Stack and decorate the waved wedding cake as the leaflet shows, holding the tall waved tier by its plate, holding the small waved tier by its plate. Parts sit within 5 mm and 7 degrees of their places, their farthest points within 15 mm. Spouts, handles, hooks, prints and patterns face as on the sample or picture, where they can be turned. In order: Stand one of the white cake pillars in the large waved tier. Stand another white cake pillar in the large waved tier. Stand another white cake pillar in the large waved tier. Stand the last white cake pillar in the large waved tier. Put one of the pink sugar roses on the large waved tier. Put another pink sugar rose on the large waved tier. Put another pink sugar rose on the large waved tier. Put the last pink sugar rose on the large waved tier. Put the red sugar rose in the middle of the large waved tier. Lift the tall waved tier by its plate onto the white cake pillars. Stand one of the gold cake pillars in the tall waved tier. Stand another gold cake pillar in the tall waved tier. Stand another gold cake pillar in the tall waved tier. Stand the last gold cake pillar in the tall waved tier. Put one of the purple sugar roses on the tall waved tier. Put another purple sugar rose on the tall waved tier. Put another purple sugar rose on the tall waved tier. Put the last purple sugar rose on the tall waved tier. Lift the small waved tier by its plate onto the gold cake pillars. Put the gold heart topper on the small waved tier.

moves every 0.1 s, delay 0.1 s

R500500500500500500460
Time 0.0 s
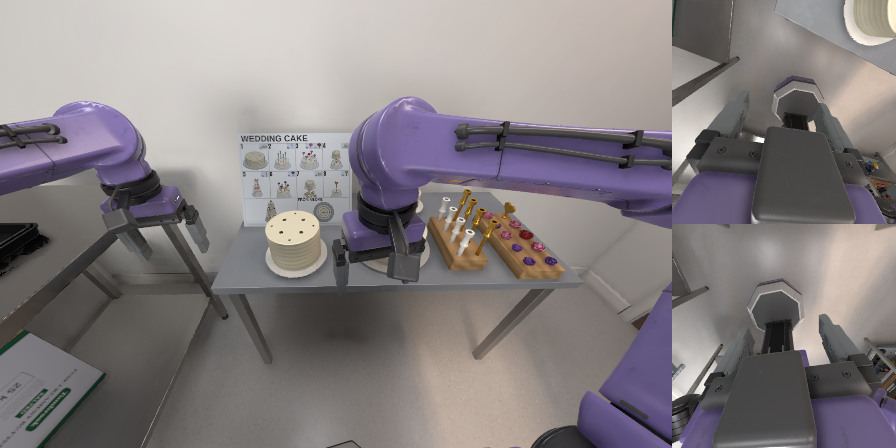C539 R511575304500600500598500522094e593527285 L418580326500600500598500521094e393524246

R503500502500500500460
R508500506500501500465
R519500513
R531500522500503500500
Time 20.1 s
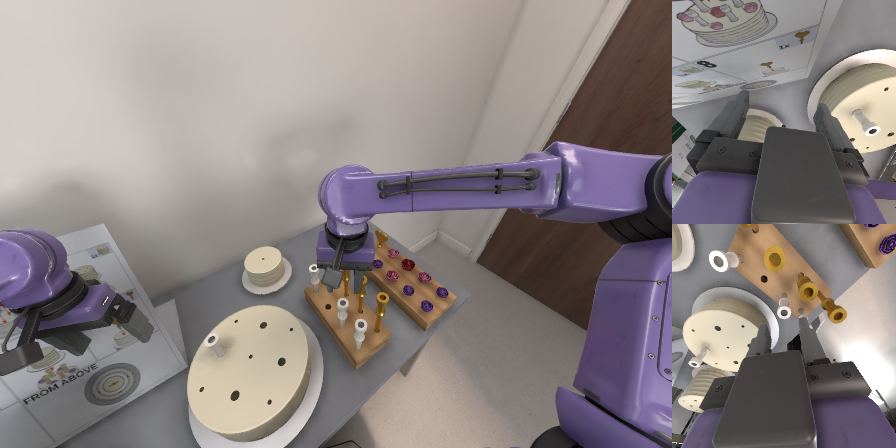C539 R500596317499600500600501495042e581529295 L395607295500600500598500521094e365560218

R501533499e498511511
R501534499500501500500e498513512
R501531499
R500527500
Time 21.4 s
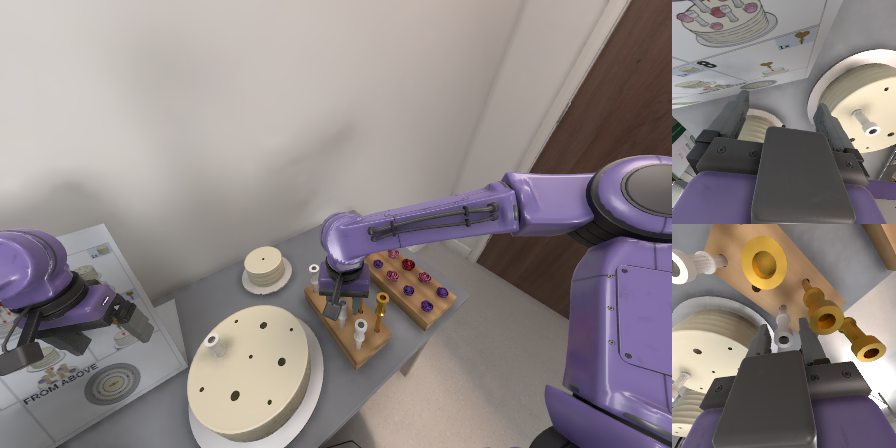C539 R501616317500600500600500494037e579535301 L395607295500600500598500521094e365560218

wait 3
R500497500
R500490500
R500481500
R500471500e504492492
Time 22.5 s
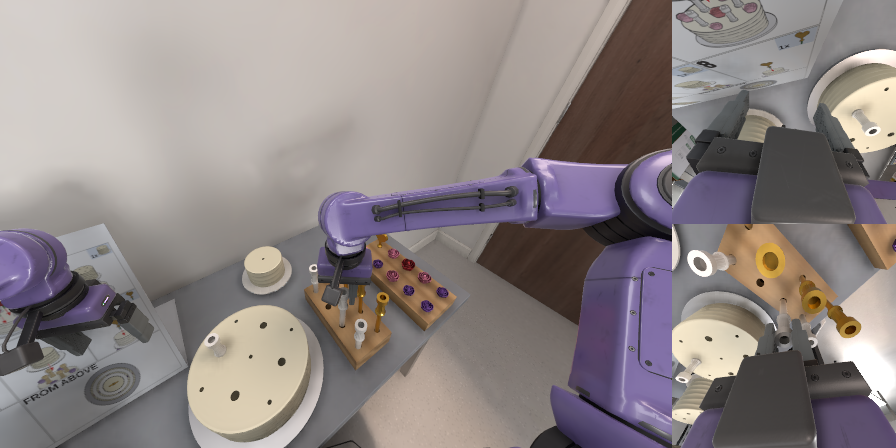C539 R501604317500600500600500494024e580531297 L395607295500600500598500521094e365560218

R475460480e479479489
R463464471e469478489
R454471465e460478490
R450479461e455480490
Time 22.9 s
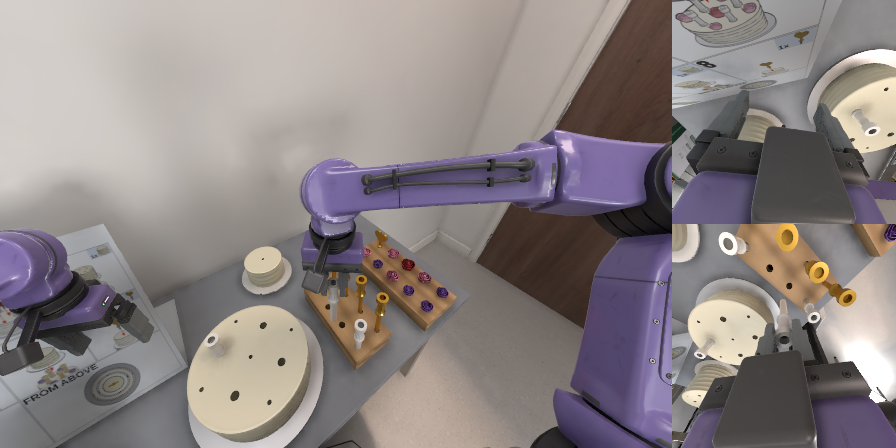C539 R495592313500600500600500494024e575525293 L395607295500600500598500521094e364560218

R448486459e452484490
R446491458e450487489
R446494458e449491488
R445496458e448493486
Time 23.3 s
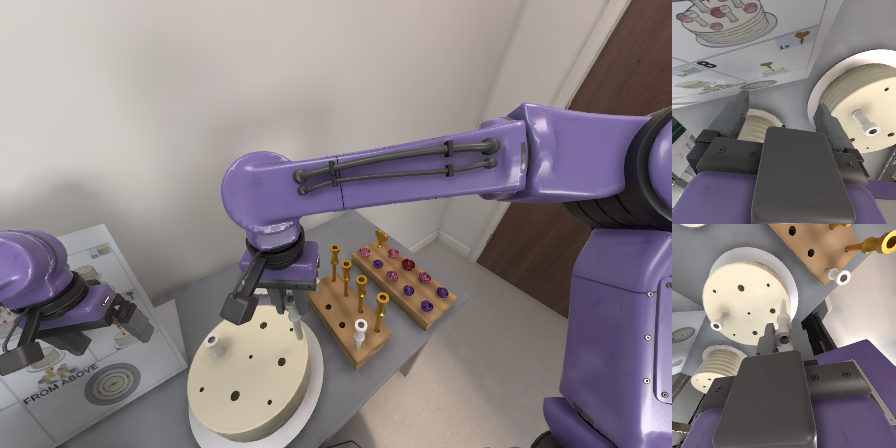C539 R476584298501600500600499494024e559519290 L395607295500600500598500521094e365560218

R447497459e449496485
R450498461e451499483
R460502468e461502486
R473508479
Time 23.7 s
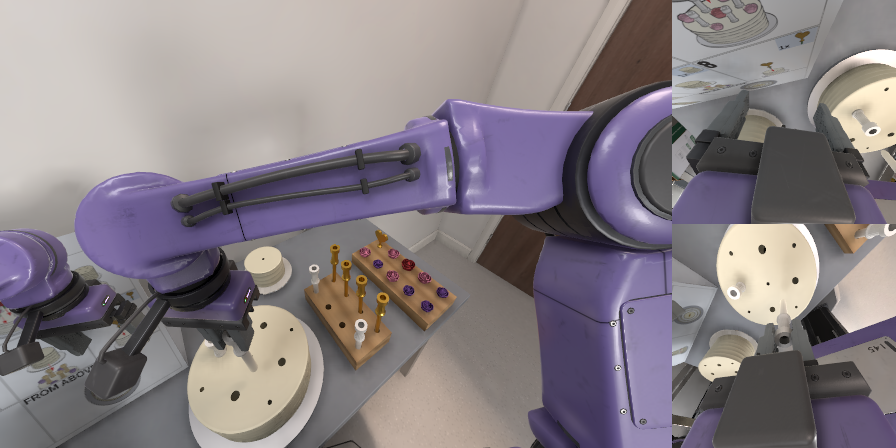C539 R458583284501600500600499494024e541517284 L395607295500600500598500521094e365560218

R486509490
R495507497
hold
hold
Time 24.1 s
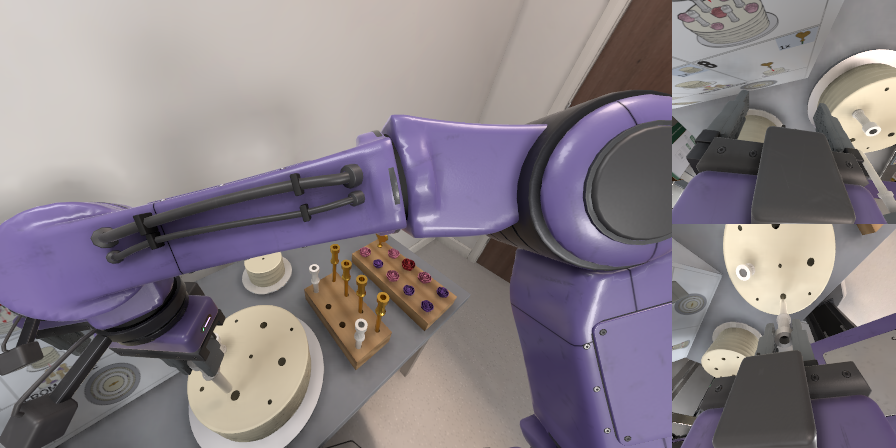C539 R451585278501600500600499494024e534517282 L395606295500600500598500521094e365560218

hold
hold
R500504500
R500507500
R501511500500500499500
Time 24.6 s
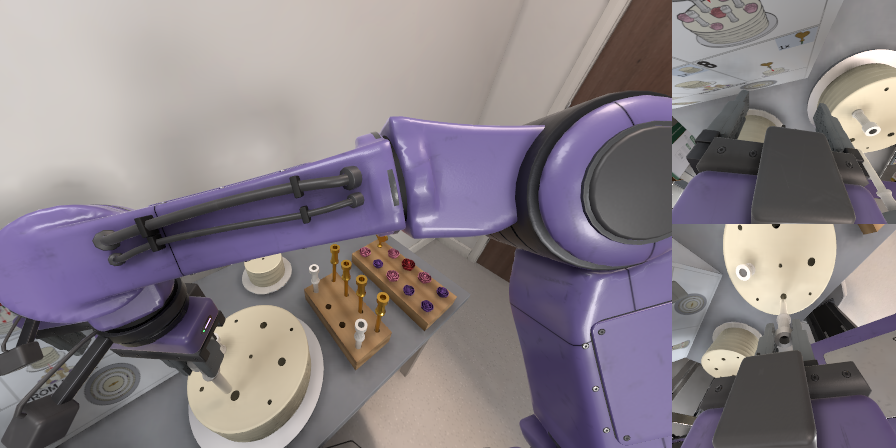C539 R451586278500600500600500494024e534517282 L395606295500600500598500521094e365560218

R501513500
R501514500
R500514500
R500515500
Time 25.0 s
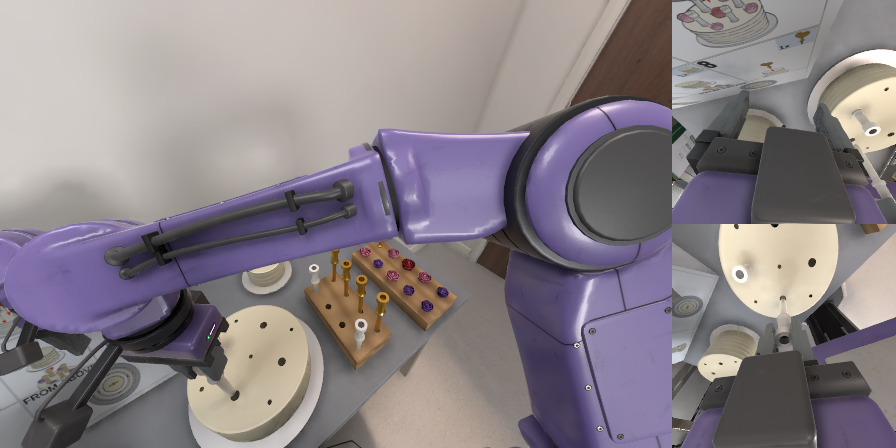C539 R451590278501600500600499494024e533518282 L395606295500600500598500521094e365560218

R500517500e497505506
R501522500e496506507
R501527500e494507508
R501533500e492508506
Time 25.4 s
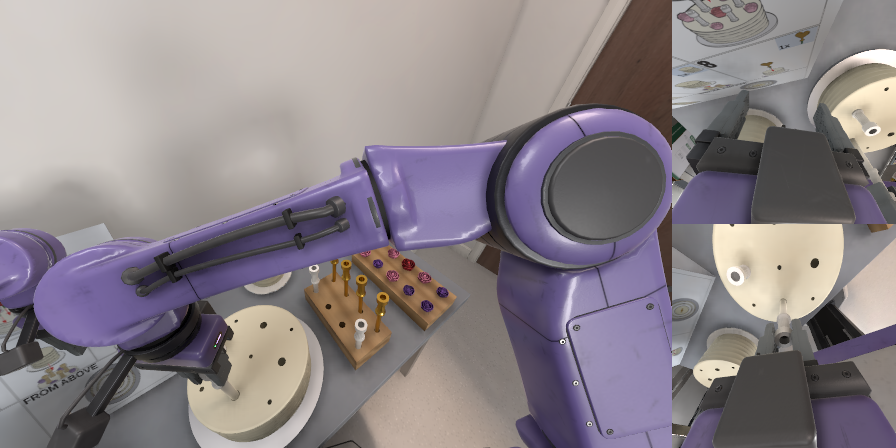C539 R451596278501600500600499494024e532520284 L395606295500600500598500521094e365560218

R501537500e490509506
R500538500e489510506
R501536500
R501530500
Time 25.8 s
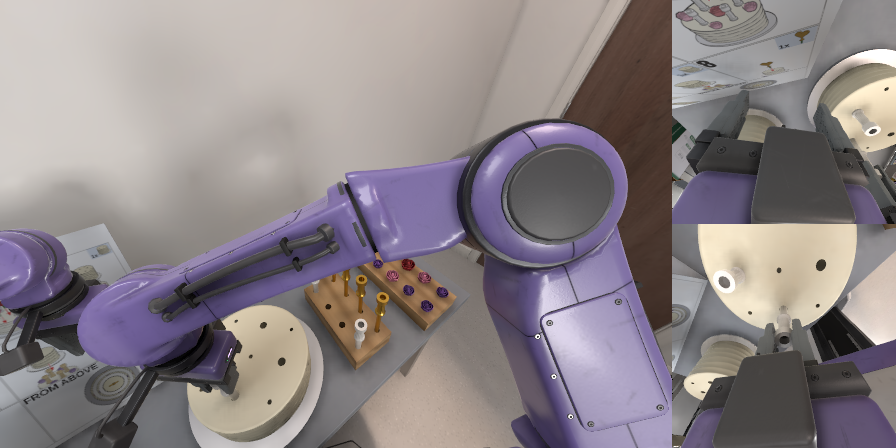C539 R451606278501600500600499494024e529522286 L395607295500600500598500521094e365560218

R501523500
R501517500
R501513500
R501509500
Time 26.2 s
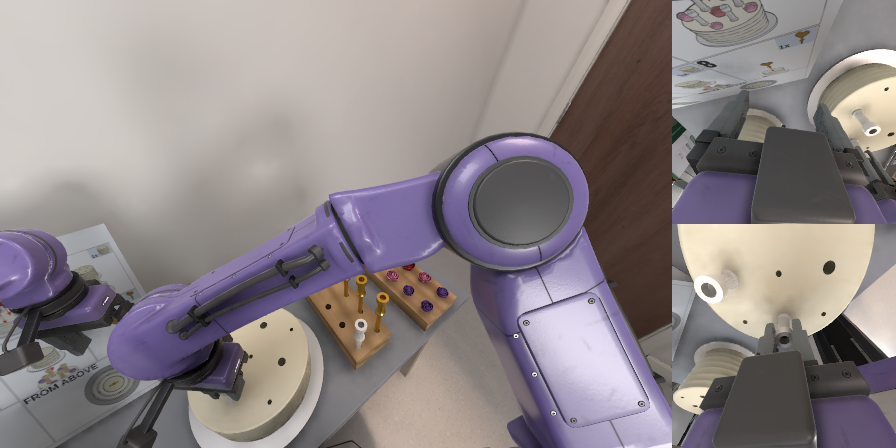C539 R451614278501600500600499494024e527524287 L395607295500600500598500521094e365560218

hold
hold
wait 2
R501503500500500499514
R501501500
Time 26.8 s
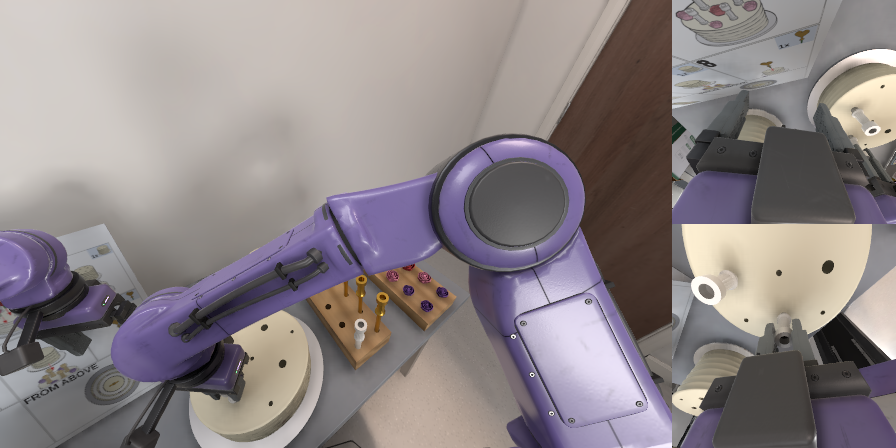C539 R451615278501600500600499494024e526524287 L395607295500600500598500521094e364561218

hold
R500497500
R500492500
R500485500
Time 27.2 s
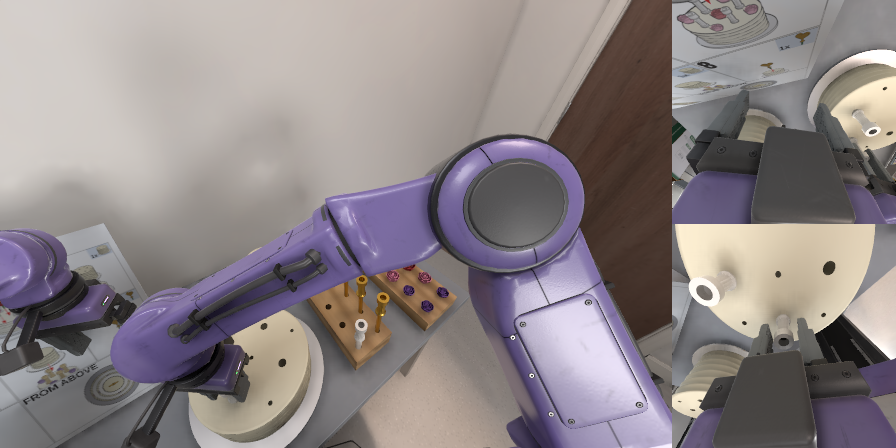C539 R452615278502600500600498494038e526524287 L395607295500600500598500521094e365560218

R501472503e511494500
R504463508
R512464524
R521475541500500500504
